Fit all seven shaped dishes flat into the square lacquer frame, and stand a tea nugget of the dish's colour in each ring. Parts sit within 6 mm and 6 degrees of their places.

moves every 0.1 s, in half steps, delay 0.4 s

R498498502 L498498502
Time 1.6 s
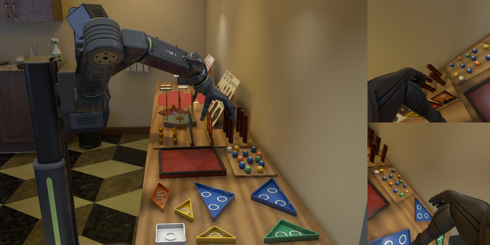C518 R525585514500600500597500524081t513490603i518589604m503590605r489590602l476588586e448520461 L520596621500600500403500476081t513510603i518411604m503410605r489410602l476412586e445543670

hold
Ri501500500r500491501l500498501
Rm501500500r500464495l502480506
Ri502500500m502500500r502447472l505455497
Rr502459456l506450473
Rl503470461
Rl502492470
Rl500500487
Rr500500496
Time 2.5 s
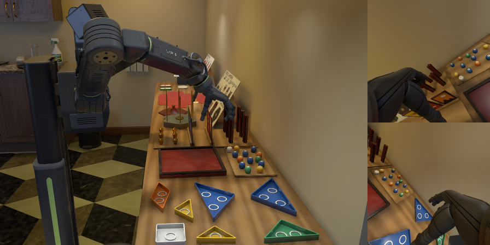C518 R525585514500600500597500523081t513490603i519589604m504590605r490551594l479563591e448520461 L520596621500600500403500476081t513510603i518411604m503410605r489410602l476412586e445543670

R496498497r500501497
R498498488500504498500r500500498l500500499
R501496470502510498500r500500499
R502494450504518499500
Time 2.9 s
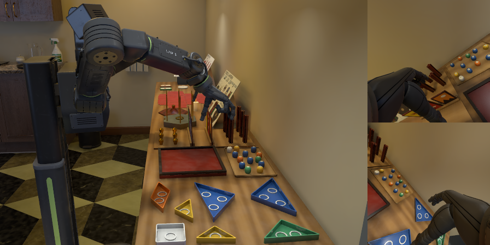C518 R525585514500600500597500523081t513489603i520589604m505590605r491533559l482533552e448520461 L520596621500600500403500476081t513510603i518411604m503410605r489410602l476412586e445543670

R501494427506526499500
R498498409509532497500
R494506394510538498500
R489516385514542500500e450544456
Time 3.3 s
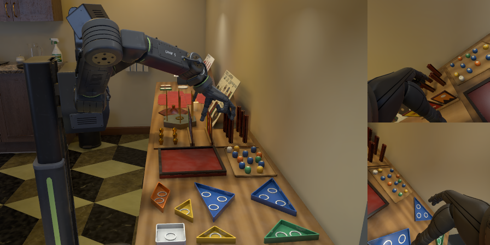C518 R525585512500600501598500521081t513489603i520589604m505590605r491534556l482532550e447521460 L520596621500600500403500476081t513510603i518411604m503410605r489410602l476412586e445543670

R486530384516546502500e452556454
R481546390519548507500e457572451 L498500500
R479562404523546510500e465586452
R477578424524542512500e476598456
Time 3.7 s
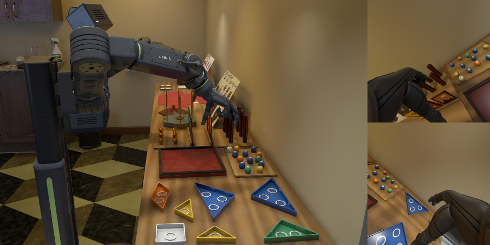C518 R526585498502600506600498504081t513489603i520589604m505590605r491534556l482532550e440526453 L520596621500600500403500476081t513510603i518411604m503410605r489410602l476412586e445543670

R482592449524538514500e490606462
R487602478524532518500e509610471
R495606507521526519500e525610480
R503602533517518519500e544600491
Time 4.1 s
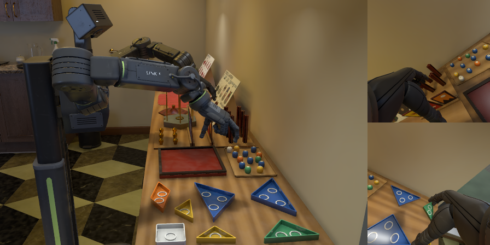C518 R524592479502598517597502477081t513489603i520589604m505590605r491534556l482532550e432537445 L520596620500600500403500476081t513510603i518411604m503410605r489410602l476412586e445543670

R512592552511512518500e561586501
R518578566503506517500e571570511 Le502504498
R522564570496502516500e578552518
R524546568490500513500e580538522
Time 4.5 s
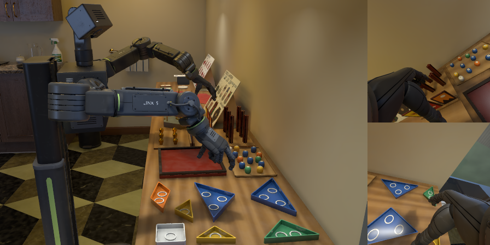C518 R521608474498595532590516460081t513489603i520589604m505590605r491534556l482532550e431555439 L520596620500600500403500476081t513510603i518411604m503410605r489410602l476412586e445543670

R525532561485498508500e579514528 Le500496500
R527518549479498503500e574498530 Le503498496
R529504537474498500500e570480531 Le500500498
R529492523472500498500e562470534
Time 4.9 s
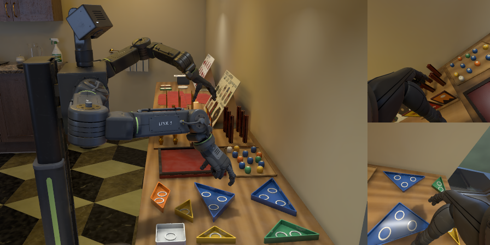C518 R524623483490593536586527456081t513489603i520589604m505590605r491534556l482532550e442568440 L520596620500600500403500476081t513510603i518411604m503410605r489410602l476412586e445543670

R525486510472502496500e548468528
R522482501475502494500e539466524
R519480495477504494500e535468524
R515480492481502495500e527470520
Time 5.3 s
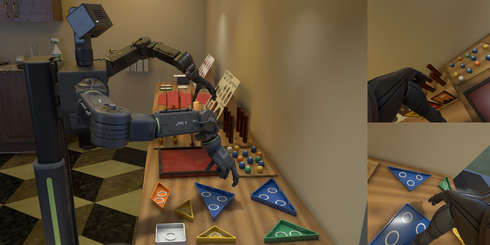C518 R529628492486595527585525454081t513489603i520589604m505590605r491534556l482532550e454569445 L520596620500600500403500476081t513510603i518411604m503410605r489410602l476412586e445543670

R509484493484502496500e516476513
R505488497
hold
hold
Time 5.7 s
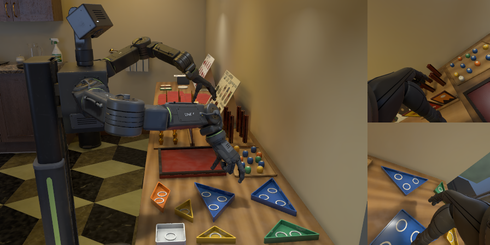C518 R533625492489599512585516450081t513489603i520589604m505590605r491534556l482532550e461563449 L520596620500600500403500476081t513510603i518411604m503410605r489410602l476412586e445542670

hold
hold
hold
hold
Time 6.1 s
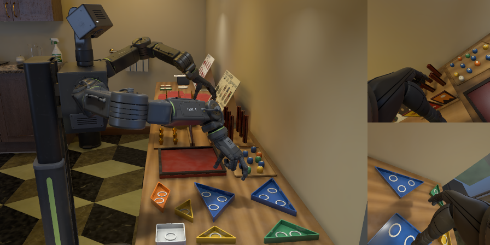C518 R535623491491599506585511448081t513489603i520589604m505590605r491534556l482532550e463560450 L520596620500600500403500476081t513510603i518411604m503410605r489410602l476412586e445543670

R496496501
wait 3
R498510502t500503501i500494501m500497500 L491482509500502498500
R498526502t500509501i500488501m500491500 L481462519501502494500
R498550502498502500500t500512501i500486500m500488500 L464428539502506488500
R498566502t500512500i500489500m500488500 L446398558503508482500
R496574501t500511500i500488500m500488500 L426378584504512476500
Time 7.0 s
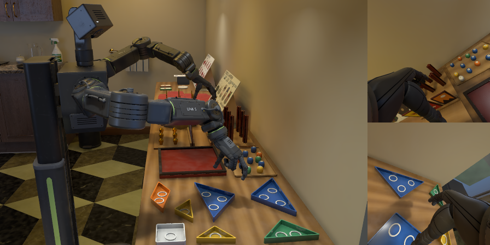C518 R535623491491599506585511449081t513489603i520589604m505590605r491534556l482532550e463560450 L520596620500600500403500476081t513510603i518411604m503410605r489410602l476412586e445543670

R496572501500500498500t500512500i500488500m500488500 L409368603504514472500e357504575
R496562501t500513500i500488500m500488500e515524510 L397370618505516468500e337526574
R496550501t500511500i500488500m500488500e513526508 L390380625505518466500
R498534502t500510500i500495500m500488500e508524503 L387412628506518464500
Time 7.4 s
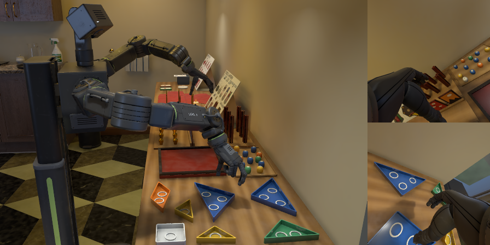C518 R535631491491599505585511448061t513502605i520573605m505577605r491534556l482532550e465562451 L516586626505600501402506479081t513510603i518411604m503410605r489410602l476412586e437540675

R498518500t500510500i500494500m500495500e504516503 L387444630504518464500
Rt500504500m500495500e502510500 L387474630504518464500
Rt500504500 L387490630502518464500
Rt500507498i499496499m500494499r500500499 L389498627502518464500
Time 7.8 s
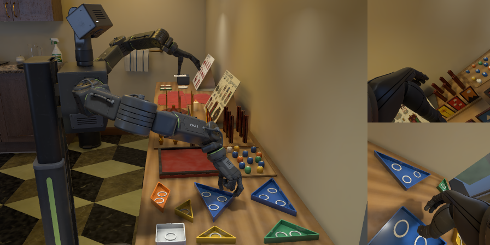C518 R534642491491599505585510448031t513516605i520558606m505562605r491534556l482532550e467566453 L501564644524597502404524488081t513510603i518411604m503410605r489410602l476412586e410544688

Rt500502500i500500499m500499500r501500500 L394502619499516465500
R500500500i500501500r501500500 L409502603498514471500
Rr500500501 L428502584497510477500e449576466
Rr499500500 L448502559498508484500
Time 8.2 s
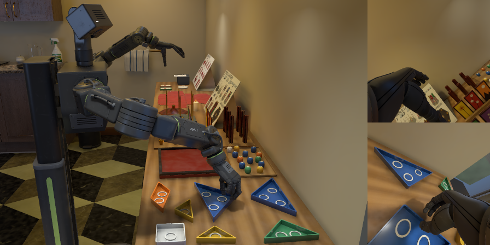C518 R534644491491599505585510448017t513524605i520553606m505554606r491534556l482532550e467568453 L482557666544590500410544499081t513510603i518411604m503410605r489410602l476412586e382565692

L465502541500506488500
L478502523
L486500512
hold
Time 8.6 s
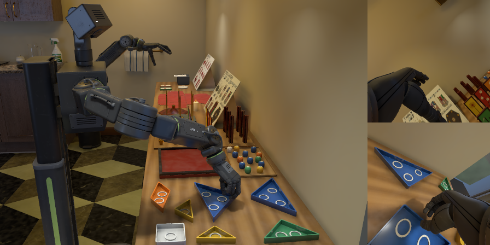C518 R534644491491599505585510448014t513526605i520553605m505553605r492534556l482532550e468568453 L467557684560580495420560506081t513510603i518411604m503410605r489410602l476412586e366583686

L496498501
hold
hold
hold
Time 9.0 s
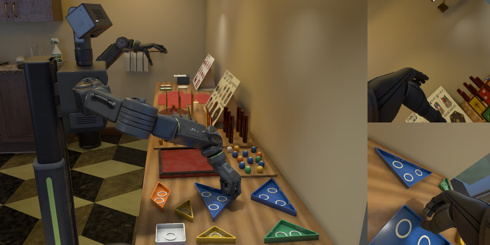C518 R535645491491599505585510448014t513526605i520553605m505553605r491534556l482532550e468567453 L463557689564577493424564508081t513510603i518411604m503410605r489410602l476412586e364588683

hold
R498498498
L496498497
hold
R498500498
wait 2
R498510498
R498520498
R500530498
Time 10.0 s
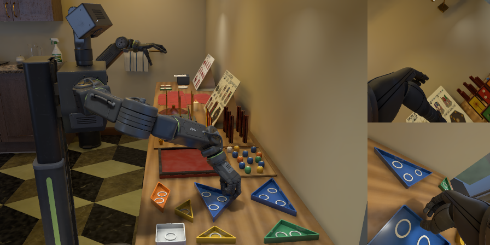C518 R535645491491599505585510448014t513526605i520553605m505553605r491534556l482532550e468567453 L462557689564577493424564508081t513510603i518411604m503410605r489410602l476412586e364588683

R500530500
R500526500
R498518500t500504500i500497500m500497500
R498510498t500506500i500495500m500495500
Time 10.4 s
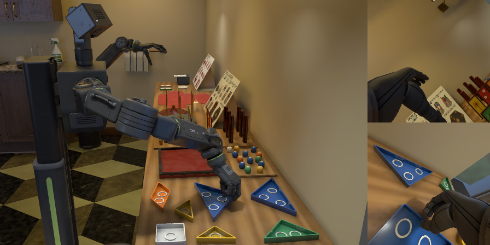C518 R534647491491599505585510448014t513526605i520553605m505553605r491534556l482532550e468568453 L462557689564577493424564508081t513510603i518411604m503410605r489410602l476412586e364588683

Rt500506500i500495500m500494500
Rt500506500i500495500m500494500
Rt500506500i500495500m500494500
Rt500501500i500494500
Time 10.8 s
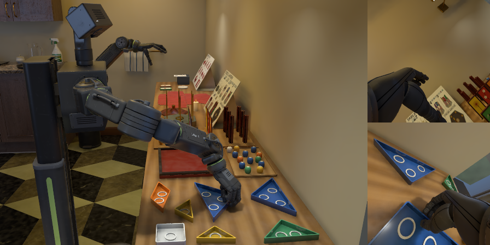C518 R535651491491599505585510448011t513528605i520551605m505551606r491534556l482532550e469569455 L462557689564577493424564508081t513510603i518411604m503410605r489410602l476412586e364588683

Rt501513494i499495497m499494496r500500499
Rt503525487i497490494m499489492r500500497l501501498
R498496500t505534480i496486492m499485490
R498478500l501501498
